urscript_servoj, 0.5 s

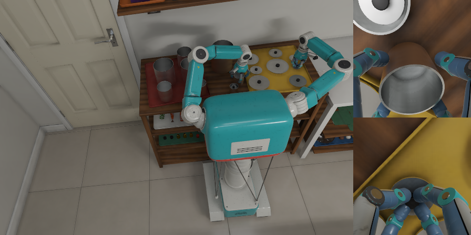R joints 78 85 -64 89 98 -91 -67, 499 -464 23, 0 0 -100, 1 100 0, 9, tips 0 -11 121, 11 0 122, 0 12 122, -12 0 122. L joints 128 20 -96 84 116 -74 -12, 433 -61 55, 12 4 -99, 9 100 5, 70, tips 0 41 123, 42 0 123, 0 -42 123, -42 0 123. Torso joints 251. Base. Camera -740 289 1267, 60 5 -80, -6 -99 -11
servoj([1.3672, 1.4841, -1.1138, 1.5560, 1.7170, -1.5930, -1.1664]) # right
rq_move(236) # right
set_thumb([0.000, -0.011, 0.121]) # right
set_index([0.011, 0.000, 0.122]) # right
set_middle([0.000, 0.012, 0.122]) # right
set_ring([-0.012, 0.000, 0.122]) # right
servoj([2.2412, 0.3476, -1.6745, 1.4586, 2.0283, -1.2936, -0.2080]) # left
rq_move(113) # left
set_thumb([0.000, 0.041, 0.123]) # left
set_index([0.042, 0.000, 0.123]) # left
set_middle([0.000, -0.042, 0.123]) # left
set_ring([-0.042, 0.000, 0.123]) # left
set_torso([0.251])
set_base([0.000, 0.000, 0.0000])

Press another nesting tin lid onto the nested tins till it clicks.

servoj([1.4085, 1.4864, -1.0970, 1.5928, 1.7336, -1.6419, -1.1163]) # right
rq_move(255) # right
set_thumb([0.000, 0.015, 0.100]) # right
set_index([-0.025, 0.000, 0.085]) # right
set_middle([0.000, -0.026, 0.085]) # right
set_ring([0.026, 0.000, 0.085]) # right
servoj([2.3178, 0.5009, -1.6110, 1.5144, 2.1115, -1.4081, -0.2651]) # left
rq_move(75) # left
set_thumb([0.000, 0.051, 0.122]) # left
set_index([0.051, 0.000, 0.122]) # left
set_middle([0.000, -0.052, 0.123]) # left
set_ring([-0.051, 0.000, 0.123]) # left
